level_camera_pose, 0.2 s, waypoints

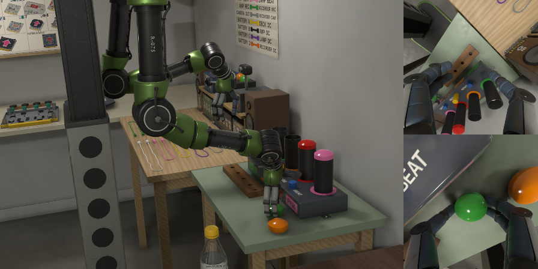R 180 692 1412, 0 100 0, -32 0 -95, 52, tips 0 -36 146, 12 34 147, -12 34 147. L 63 486 1780, 0 100 0, 62 0 79, 67, tips 0 43 146, 12 -41 146, -12 -41 146. Base. Camera 713, -2 30 95, 100 6 0
R545673603500600500468500405052t500500500i500500500m500500500 L516621695500600500562500579067t500500500i500500500m500500500 B500500500

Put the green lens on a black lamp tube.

R545660608500600500468500405036t500513497i500491499m500491498 L516622695500600500562500579067
